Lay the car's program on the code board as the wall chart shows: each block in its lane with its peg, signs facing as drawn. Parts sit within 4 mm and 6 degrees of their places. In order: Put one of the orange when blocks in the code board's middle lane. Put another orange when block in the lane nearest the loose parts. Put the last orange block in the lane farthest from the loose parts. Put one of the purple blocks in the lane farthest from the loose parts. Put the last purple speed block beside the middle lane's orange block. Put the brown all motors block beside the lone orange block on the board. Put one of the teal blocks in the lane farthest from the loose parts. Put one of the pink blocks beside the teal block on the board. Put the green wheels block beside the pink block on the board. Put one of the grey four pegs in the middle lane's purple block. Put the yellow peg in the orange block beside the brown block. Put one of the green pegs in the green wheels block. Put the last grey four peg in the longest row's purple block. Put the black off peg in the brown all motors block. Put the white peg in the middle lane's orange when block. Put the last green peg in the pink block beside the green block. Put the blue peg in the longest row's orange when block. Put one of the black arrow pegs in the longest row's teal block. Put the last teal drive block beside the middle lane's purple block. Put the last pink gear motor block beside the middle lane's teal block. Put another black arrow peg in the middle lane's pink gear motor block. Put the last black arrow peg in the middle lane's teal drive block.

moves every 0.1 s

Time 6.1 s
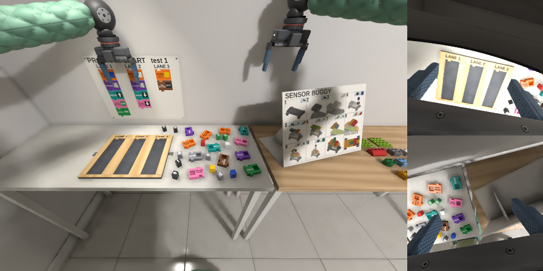C539 R578538398500600500600500500110e662502304 L414551400500600500600500501110e336515303

R500499499 L500498499
R500498499 L500497499
R500495499e496497506 L500494499e504497506
R500490499e497493505 L501490498e503492506
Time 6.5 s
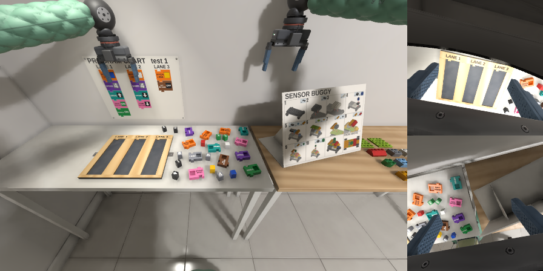C539 R578538398500600500600500500110e662503304 L414550400500600500600500501110e336516303

R500486498e497488506 L501486498e503488506
R501483498e497485506 L500483499e503485506
R501479499e496481506 L500479499e504481506
R500475499e496480506 L500475499e504479506
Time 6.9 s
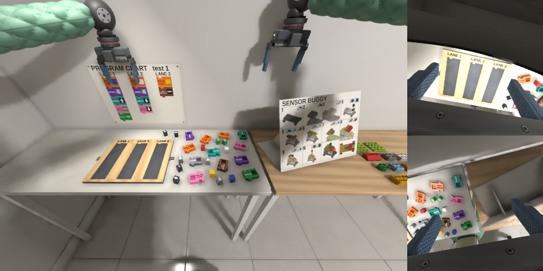C539 R578538398500600500600500500110e662503304 L414551400500600500600500501110e336517303

R500472499e495479506 L500472499e505478506
R500474499e495479506 L501473499e505479506
R500477499e496480506 L501477499e504480506
R500477499e496480506 L500478499e504480506
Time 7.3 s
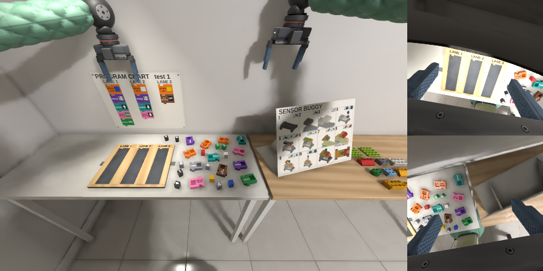C539 R578536398500600500600500500110e662503304 L414549400500600500600500501110e336516303

R501479498e497482506 L500479499e503481506
R501477498e496480506 L500476498e504480506
R500478499e496480506 L501477498e504480506
R500477499e496481506 L501478499e504480506
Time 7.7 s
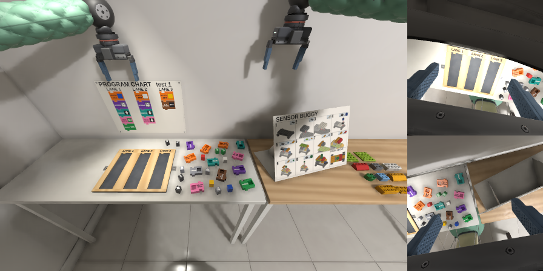C539 R578536398500600500600500500110e662503304 L414549400500600500600500501110e336516302

R500478499e496481506 L500479499e504481506
R500479499e496481506 L500479499e504481506
R500480498e496482506 L500480499e504482506
R501480498e496483506 L500479499e504482506
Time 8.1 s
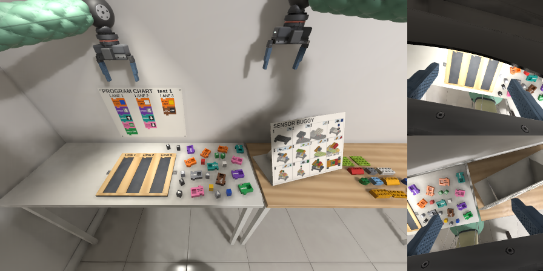C539 R578536397500600500600500500110e662503304 L414549400500600500600500501110e336516302

R501480499e496483506 L501479498e504483506
R500482499e496483507 L501481498e504483507
R500479498e496481507 L500479499e504481507
R500477498e496480506 L500477499e504479506
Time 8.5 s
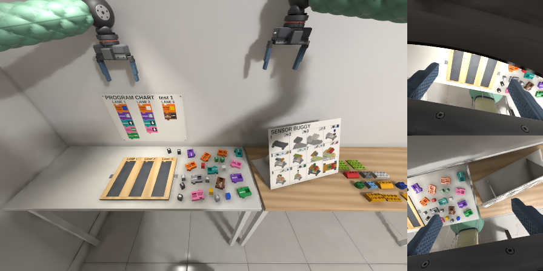C539 R578536397500600500600500500110e662503304 L414549400500600500600500501110e336516302

R500478498e496481506 L500478498e504481506
R500478499e496481507 L501478498e504481507
R501478499e496480507 L501478499e504480507
R501476499e496479507 L500476499e505478507
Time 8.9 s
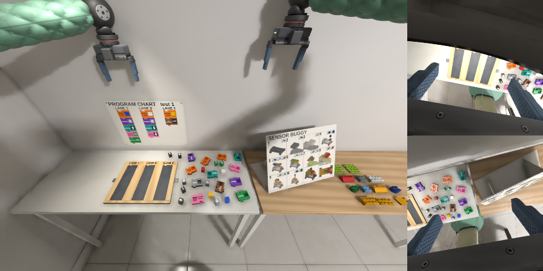C539 R578536397500600500600500500110e662503304 L414549400500600500600500501110e336516302

R500478498e496480507 L500477499e504479506
R500477498e495479507 L500476499e505479507
R500477499e495479507 L501477499e505479507
R501478499e495480507 L501478498e504480507
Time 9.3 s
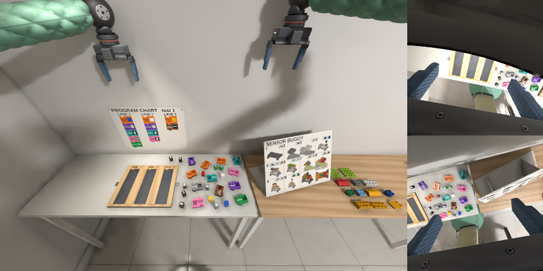C539 R578536397500600500600500500110e662503304 L414549400500600500600500501110e336516302

R501477499e495480507 L500477498e504480507
R500477498e495480507 L500477499e504480507
R500480498e496481507 L500480499e504480507
R500485498e497483507 L501485498e504482507
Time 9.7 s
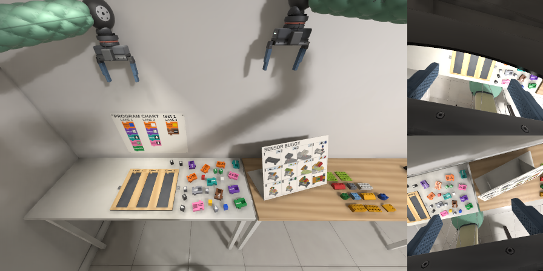C539 R578537397500600500600500500110e662503304 L414550400500600500600500501110e336517302

R501489499e496488507 L501489498e504488507
R501493499e495495507 L500493499e505495507
hold
hold
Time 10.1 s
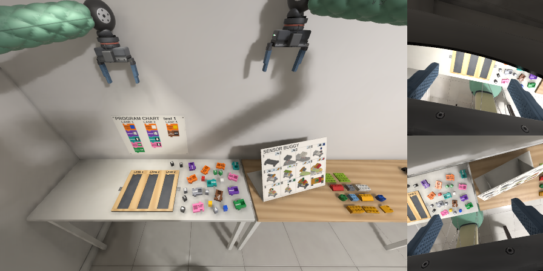C539 R578538397500600500600500500110e662502304 L414551400500600500600500501110e335516302

hold
hold
R495503493
R488509487
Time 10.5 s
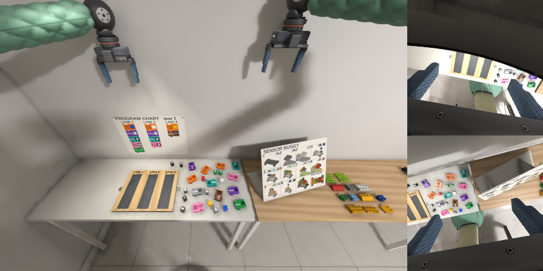C539 R576539395500600500600500500110e662502303 L414551400500600500600500501110e335515302

R480517480499499500500
R472523473498499500500e495503509
R465529467498499500500e494503511
R462531464498498500500e492503513
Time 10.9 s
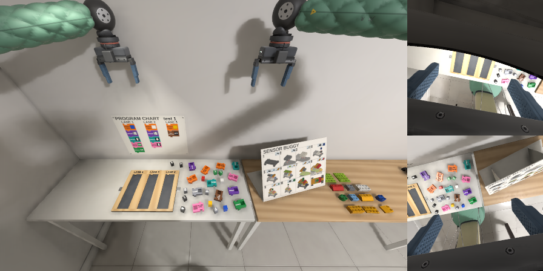C539 R563551384501600498600499502110e662504305 L414551400500600500600500501110e335516302

R461532463498498501500e490504515 L500498498
R461533463498499501500e488504517
R462532463498499500500e486504520
R462533462497498500500e484504522
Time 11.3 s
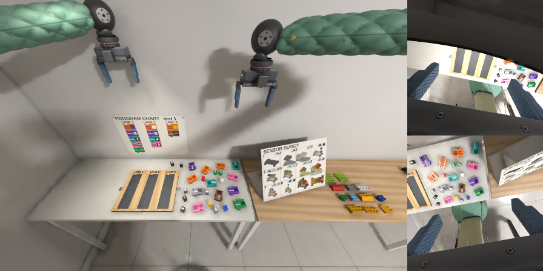C539 R547566368501600495600499504110e658504310 L414551400500600500600500501110e335516302

R463532464e481503523
R462533464498499501500e478503525
R461532463498498501500e475502527
R462532464498498500500
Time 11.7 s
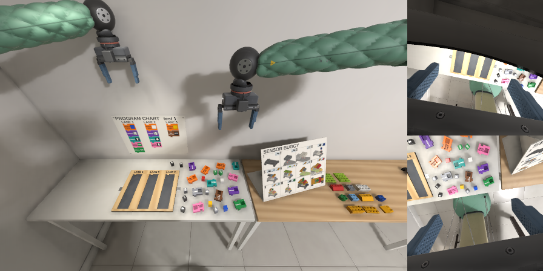C539 R530581353501600492600500507110e650504319 L414551400500600500600500501110e336516302

R463532464498499500500
R463532464498499501500e467507531
R463532464498498501500e463507532
R464532464498498501500e459508532
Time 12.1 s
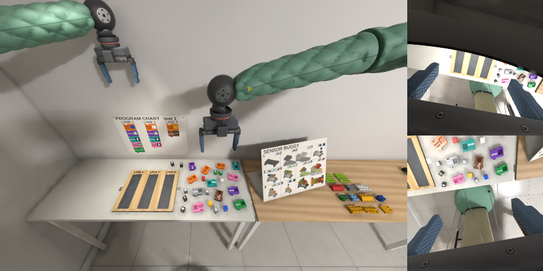C539 R514596337501599489600500509110e636505331 L414551400500600500600500501110e336516302

R467530466498499500500
R472524472498499500500
R480517480
R489510487
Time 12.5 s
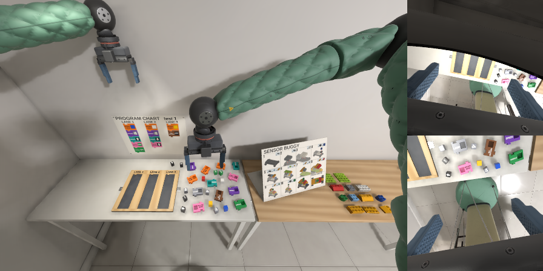C539 R503605327502599487599499510110e621508341 L415551400500600500600500501110e337515302

R496504493
hold
hold
R501498499
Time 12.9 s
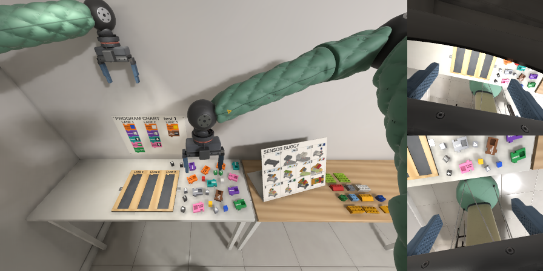C539 R502606326502599487599500510110e619508343 L415551400500600500600500501110e336515302

hold
hold
R501498498
R502497498
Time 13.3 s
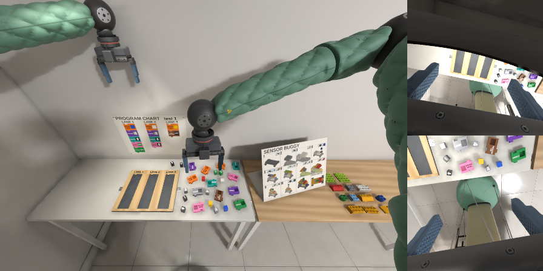C539 R502606326502599487599500510110e619508343 L415551400500600500600500501110e336515302

hold
hold
hold
hold
R503506505500501500460
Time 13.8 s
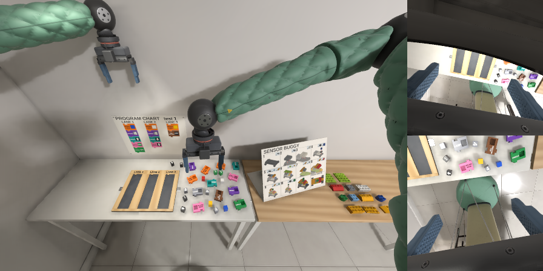C539 R502606326502599487599500510110e619508342 L415551400500600500600500501110e336515302

R507514512500502500500e504512503
R512525523501504501500e508519503 L502498499
R515533532502505501500e510524504
R518541539503507500500e511528505
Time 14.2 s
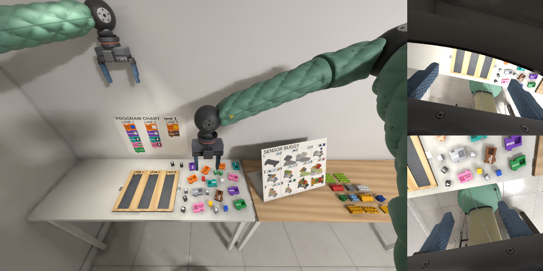C539 R506616336500599488600500505070e623514343 L415551400500600500600500501110e337515302

R519543541503507500500e509530505
R520546543503507500500e509531505
R520546543504508500500e505532506
R520546544504508500500e504531506
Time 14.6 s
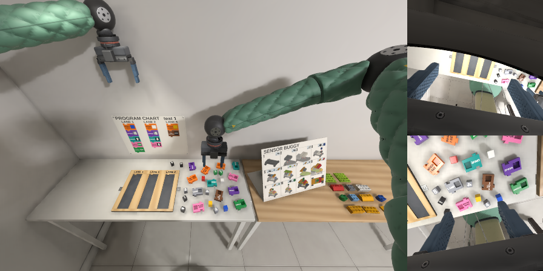C539 R514636354499600491600500493070e627526344 L415551400500600500600500501110e336515302

R520545543503507500500e502530506
R521547543503507499500e499532507
R520545543504508499500e498531507
R519544543504508500500e496531507
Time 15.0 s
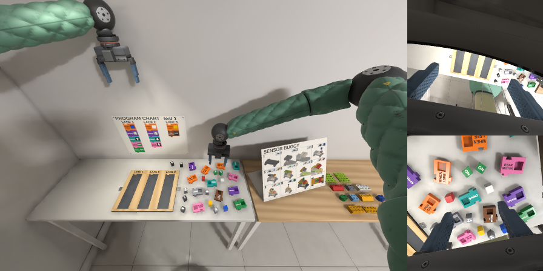C539 R522656373499600495598500483070e628538346 L415551400500600500600500501110e336515301

R519544543503507500500e493532508
R518541539503506499500e491530508
R515533532503506500500e491525507
R511523523502504500500e493521505
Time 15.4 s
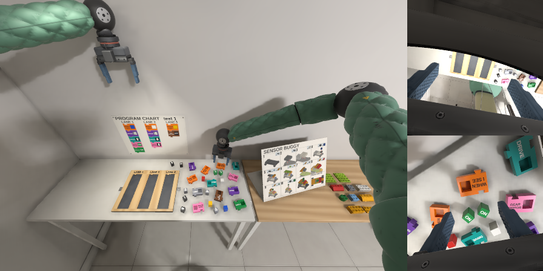C539 R530675390500600499596500473070e627549348 L414551399500600500600500501110e336515301

R506513514502502500500e492514505
R503507506e493512504
R501499502501501500500
R501499499
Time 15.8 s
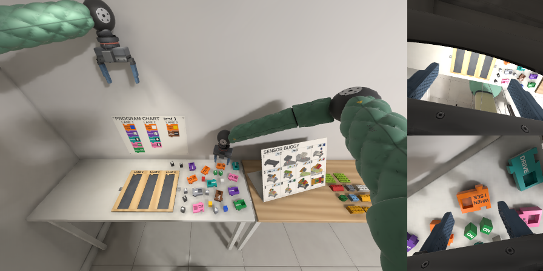C539 R531679394500600500596500471070e626552349 L414551399500600500600500501110e336515301

hold
R501501499
R500509499
R500518498
